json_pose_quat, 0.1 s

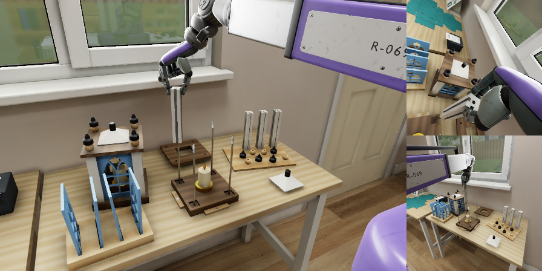R 708 223 338, -3 -2 -100, 55 84 -4, 20, tips 15 28 122, 24 62 123, 7 63 123, -8 28 70, -16 29 62. Base. Camera 20 427 550, 82 -35 -44, -38 -92 1
{"arm": {"position": [0.708, 0.223, 0.338], "rotation": [0.011, -0.287, -0.958, 0.015], "gripper": 0.020, "thumb": [0.015, 0.028, 0.122], "index": [0.024, 0.062, 0.123], "middle": [0.007, 0.063, 0.123], "ring": [-0.008, 0.028, 0.070], "little": [-0.016, 0.029, 0.062]}, "base": [0.000, 0.000, 0.000]}

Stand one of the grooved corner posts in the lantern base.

{"arm": {"position": [0.707, 0.223, 0.290], "rotation": [0.010, -0.177, -0.984, 0.017], "gripper": 0.005, "thumb": [0.017, 0.047, 0.115], "index": [0.022, 0.053, 0.120], "middle": [0.006, 0.053, 0.119], "ring": [-0.008, 0.028, 0.067], "little": [-0.015, 0.030, 0.064]}}
